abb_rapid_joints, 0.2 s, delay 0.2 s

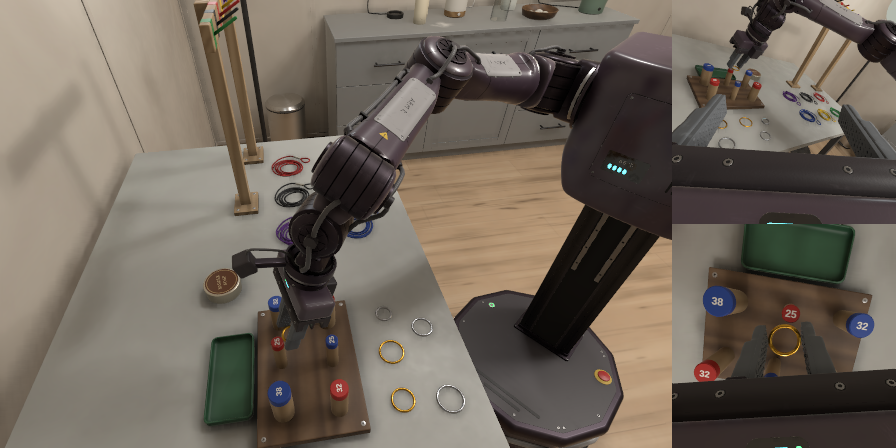R joints 106 19 -118 45 -72 14 -40, 715 -264 117, 28 -11 -95, -36 -93 0, 32. L joints 24 77 -18 118 -23 40 -82, 482 138 283, 26 -96 -7, -89 -26 37, 110. Torso joints 603. Camera 880 22 629, -51 -54 -68, -72 69 -1
T_ROB_R: MoveAbsJ [106.4,18.8,-118.3,45.0,-72.0,13.8,-40.5], vmax, fine, tool0;
T_ROB_R: g_MoveTo 32.1;
T_ROB_L: MoveAbsJ [24.2,76.6,-18.5,118.5,-23.2,39.7,-81.8], vmax, fine, tool0;
T_ROB_L: g_MoveTo 110.0;
Set_torso [603.3];

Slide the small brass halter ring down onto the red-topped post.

T_ROB_R: MoveAbsJ [102.9,12.2,-122.6,29.8,-71.0,20.0,-46.5], vmax, fine, tool0;
T_ROB_R: g_MoveTo 28.3;
T_ROB_L: MoveAbsJ [24.0,76.7,-18.4,118.5,-23.0,39.8,-81.8], vmax, fine, tool0;
